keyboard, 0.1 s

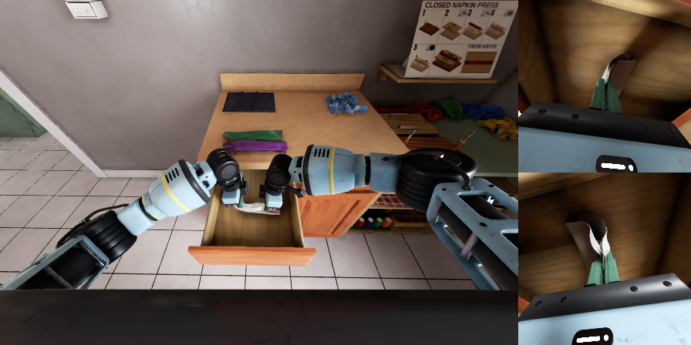R 30 569 332, -15 99 1, 1 1 -100, 4. L -68 546 330, 15 99 1, 5 -2 100, 3. Base. Head 0 49. Camera 1375, 0 75 66, 100 0 0

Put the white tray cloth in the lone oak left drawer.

R> f2 s2 z2 L> f1 s3 x3
